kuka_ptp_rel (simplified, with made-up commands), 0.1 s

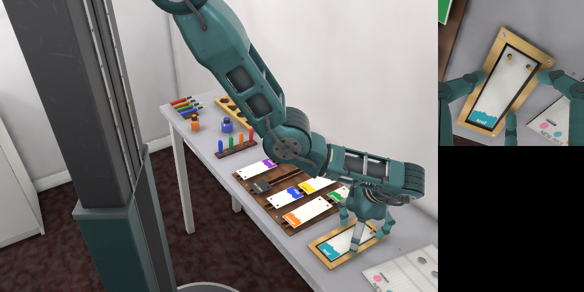R joints 7 25 50 31 -100 51, 458 9 21, 0 0 -100, 50 -87 0, 83, tips 0 -50 153, 43 25 152, -43 25 152. Torso joints 821. Base. Camera 151 -603 752, -5 81 -58, 100 2 -5

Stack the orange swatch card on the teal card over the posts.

PTP_REL {A1 -0.13, A2 -2.13, A3 4.61, A4 0.43, A5 -1.29, A6 0.59}
